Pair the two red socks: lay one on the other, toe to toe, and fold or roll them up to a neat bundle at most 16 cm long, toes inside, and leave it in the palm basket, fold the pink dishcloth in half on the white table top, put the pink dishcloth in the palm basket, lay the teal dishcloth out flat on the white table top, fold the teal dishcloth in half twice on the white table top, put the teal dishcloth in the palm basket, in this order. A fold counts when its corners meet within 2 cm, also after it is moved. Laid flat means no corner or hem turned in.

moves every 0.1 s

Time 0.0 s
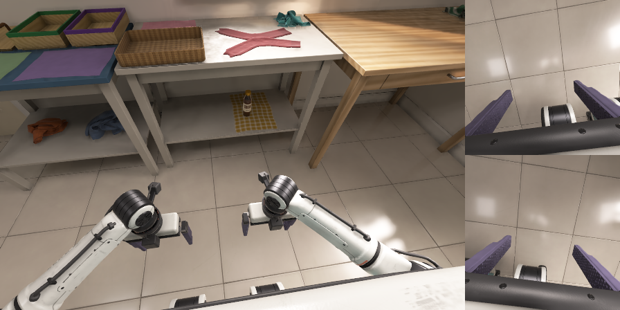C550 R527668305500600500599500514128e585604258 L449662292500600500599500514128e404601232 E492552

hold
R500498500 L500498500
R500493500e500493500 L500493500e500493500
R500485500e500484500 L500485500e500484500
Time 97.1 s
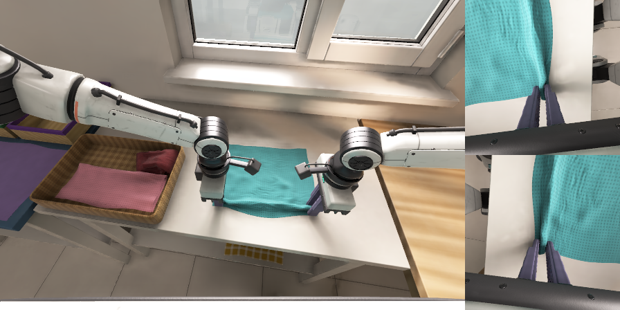C551 R556633308500600500509500600016e619536279 L490633314500600500491500400011e424531304 E500552

R502505501500500500492 L499504502500500500494
R501505501499500500494 L500504502500500500495
R501505501499500499494 L500504502
R502505501500500499494
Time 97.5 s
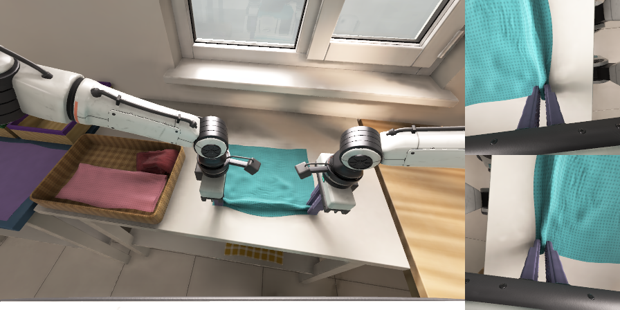C551 R556633308500600500509500600011e619536280 L490633314501600500491500400011e424531304 E500552

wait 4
R501504501
R501503501 L500503501
R501501500 L500501501
R501499500 L500499501
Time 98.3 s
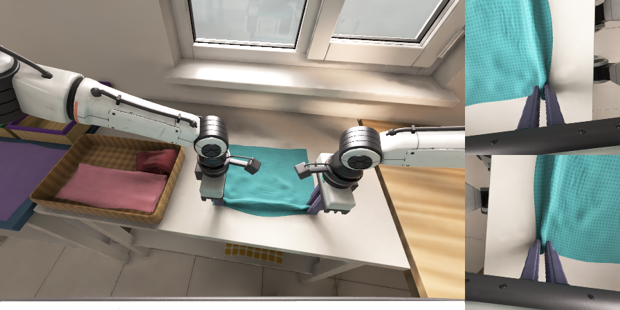C551 R556633308500600500509500600010e619536280 L490633314500600500491500400011e424531304 E500552

R501493500 L501493499
R501485500 L502485498
R503473499500499500500e506485493 L504473496500499500500e498494499
R506463497e509480488 L506462494500498501500e499476498
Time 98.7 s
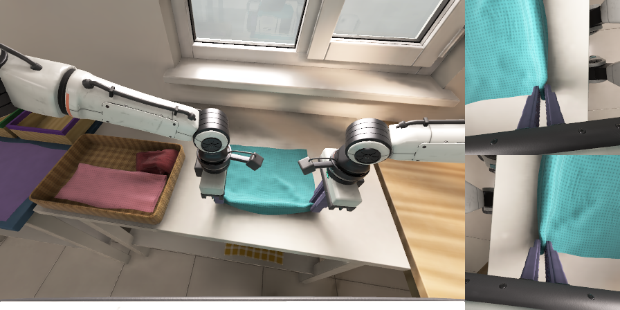C551 R556626307500600500508500600010e621533277 L491626313501600500492500400011e422528303 E500552

R508454497500498500500e511480485 L507454492500498501500e504469497
R509450497499498500500e510481484 L509450491499498500500e500469495
R510450496499497500500e509482483 L510450490499497500500
R511450495 L511450490500497500500
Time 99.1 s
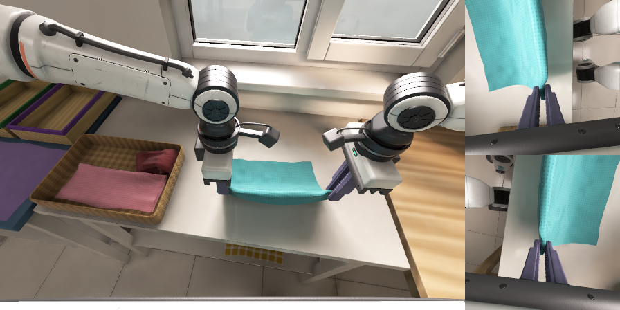C551 R560604306500600500505500600010e626524270 L495604309500600500495500400011e423515301 E500552

R514451494500498500500 L514451488500497500500
R516452493499497500500 L516452487499497500500
R516452493499497499500 L516452486499498501500e513474493
R516452494500497499500 L516452487500497500500e513473491
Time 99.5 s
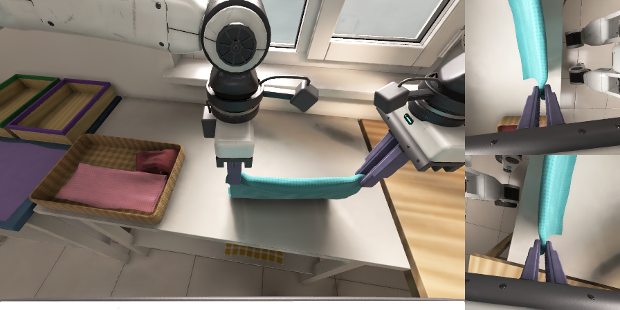C551 R567583303500600500501500600010e629520261 L501583304500600500499500400011e427504298 E500552

R515454494500497500500 L515454487500497500500e512476491
R514458493499498500500 L514458488499498500500e512480491
R510469495499498499500 L511469491499498500500
R507480497 L507480494
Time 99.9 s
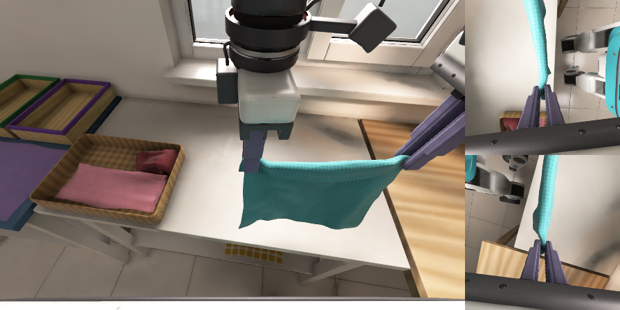C551 R573565300500600500497500600010e631516257 L507564299500600500503500400011e432495295 E500552

R503490500 L503490498
hold
hold
R500501500
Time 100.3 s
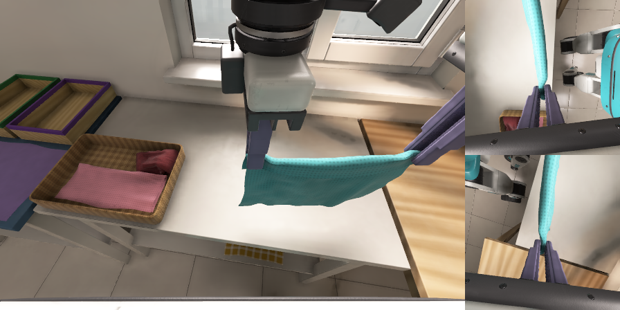C551 R574562300500600500496500600010e631516256 L508562298500600499504499400011e433494294 E500552

hold
hold
hold
R500506506 L500506505
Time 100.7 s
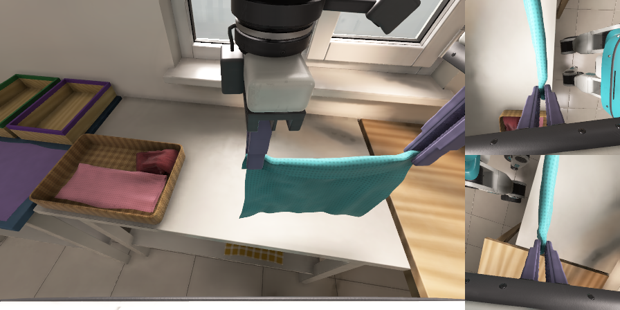C551 R574562300500600500496500600010e631516256 L508562298500600500504500400011e433494294 E500552

R500513513 L499513513
R499523523 L499523523
R499531532 L499531531
R499536536e492505519 L499536536
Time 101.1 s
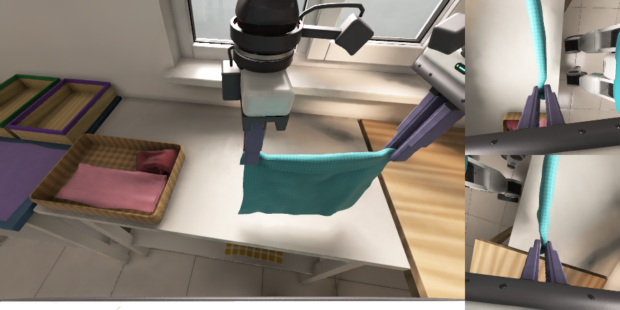C551 R573571310500600499496501600010e629518262 L508571307500600499504499400011e433500298 E500552

R499538538e491503519 L499538539
R499538539 L500538539
R499538539 L499538538e508522508
R498538539 L499538539e509522507
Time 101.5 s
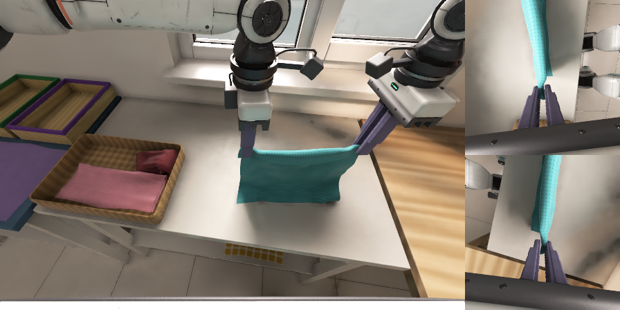C551 R573588326500600499496501600010e623520272 L507588324500600499504499400011e436511302 E500552

R498539538 L499538538e511526507
R499540535 L500539534e512525505
R499540528 L500540527
R499539511 L500540510
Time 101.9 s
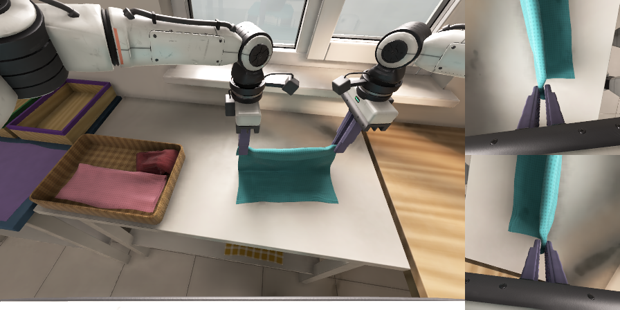C551 R572606341500600499496501600010e616526282 L506606339500600499504499400011e442523304 E500552

R500537494 L501537494
R501529483 L501528483
R501519479 L501519479
R500509486 L500510485
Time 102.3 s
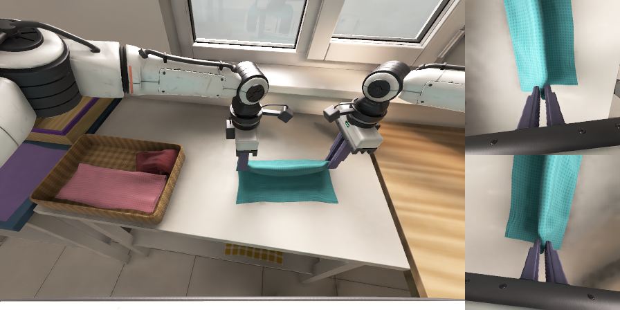C551 R572619335500600500496500600010e619531280 L507619333500600500504500400011e441529305 E500552

R500503495
hold
hold
hold
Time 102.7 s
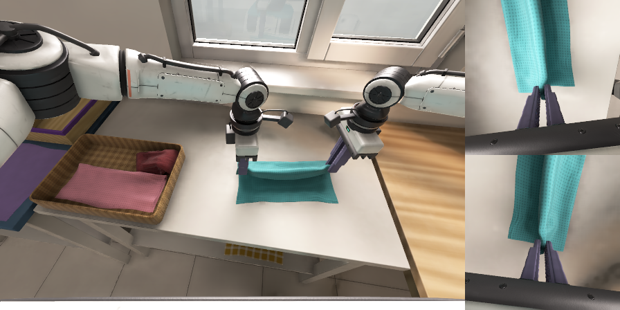C551 R572620334500600500496500600010e619532279 L507620332500600500504500400011e441529305 E500552

hold
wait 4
R500505490 L500505491
R500512479500501500500e508501490 L500512482500501500500e499498500
R501518471500502500500e511503486 L499517474500502500500e497500500
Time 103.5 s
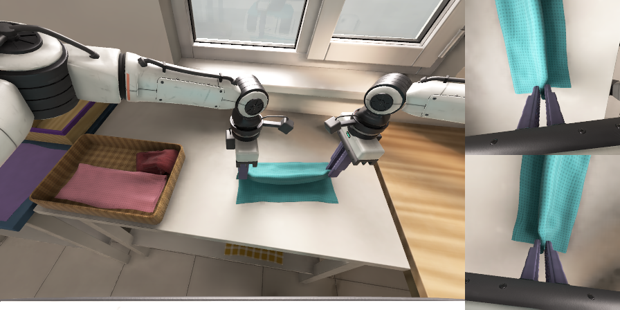C551 R572622330500600500497500600010e621532277 L507622328500600500503500400011e440529305 E500552

R501520469e511505486 L499519472500502500500
R500520480499501500500 L500520483499501500500
R500516495498501501500 L500517495498500500500
R500513502 L500513502498500500500
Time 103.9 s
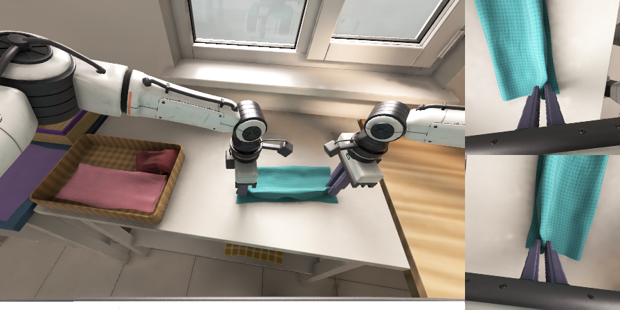C551 R573630321500600499499501600010e623534274 L507630320500600498501498400011e440532305 E500552

R500510504499500500510 L500510505499500500510
R500505502499500499505 L500506502500500500505
R500503500500500500520 L500503499500500500519
R500504497 L500503498
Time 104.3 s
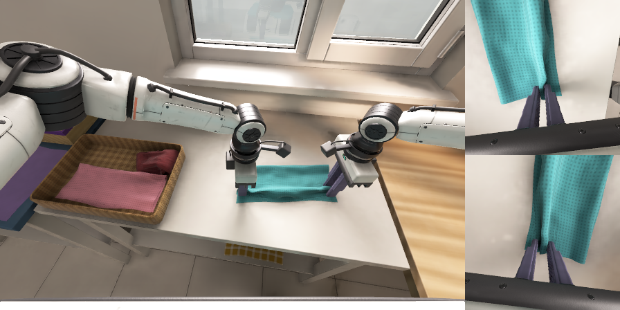C551 R573633322500600498499502600020e622536276 L507633322500600498501498400016e441534305 E500552

R501503495500500500525 L499503496500500500528
R501503495 L499503495
R501504496 L499503495
R501503494 L499503496
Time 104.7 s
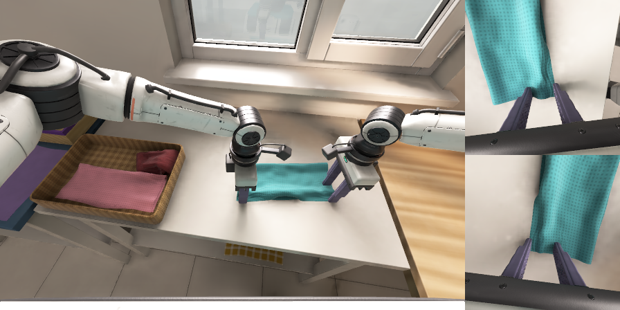C551 R572633321500600499499501600045e623536275 L507633320500600498501498400044e440534306 E500552

R501503492498500500497 L499503495
R501503493498500500496 L500503494
R501503494499500500509 L500503495
R501503494 L499503495
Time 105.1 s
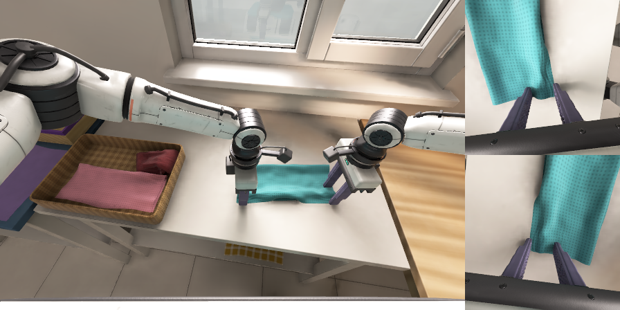C551 R572632319500600499499501600045e624536273 L507633318500600499502499400045e440534305 E500552

R501501494499500500510 L499501495499500500507
R501490495 L499490496
R501478498501500500500 L500478498501500500500
R500472499 L500471499e497478499
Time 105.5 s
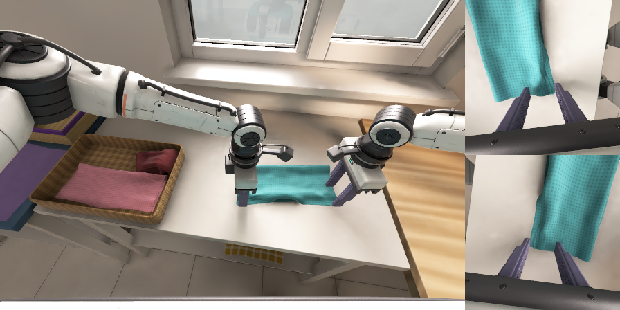C551 R573628317500600500499500600051e626534271 L507628317500600499502499400052e438531305 E500552

R500474499 L500473499e499482499
R500484500 L500485499
L500496500
hold
